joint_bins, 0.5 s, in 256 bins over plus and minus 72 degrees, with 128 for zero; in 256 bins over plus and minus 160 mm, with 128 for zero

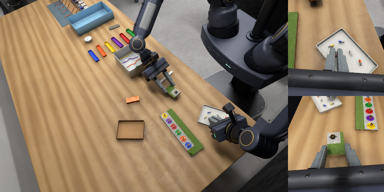R joints -5 58 9 76 29 59 69, 517 65 33, -22 75 -62, 96 28 -1, 39. L joints 24 35 -7 90 25 72 45, 447 280 25, -5 -70 -71, -100 8 0, 4. Torso joints 418. Camera 738 479 691, -14 -54 -83, -89 43 -13

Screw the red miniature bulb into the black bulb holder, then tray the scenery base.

125 105 127 148 138 111 143 68 127 115 142 132 126 126 89 0 128
